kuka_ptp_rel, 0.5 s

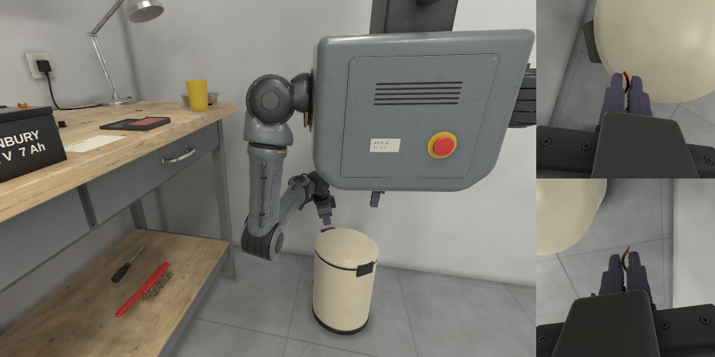R joints 87 22 -125 86 -52 -3 74, 500 -144 489, 6 2 -100, 99 -16 6, 9. L joints -9 7 -19 110 -38 -74 -27, 390 64 465, 31 -24 -92, -95 -10 -30, 9. Torso joints 131. Base. Camera -579 200 1052, 92 9 -39, 9 -100 -3

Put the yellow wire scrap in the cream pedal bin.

R: GRIP(7.6)
L: PTP_REL {A1 5.51, A2 7.67, A3 2.38, A4 -8.81, A5 -5.22, A6 20.73, A7 -11.96}
L: GRIP(7.6)
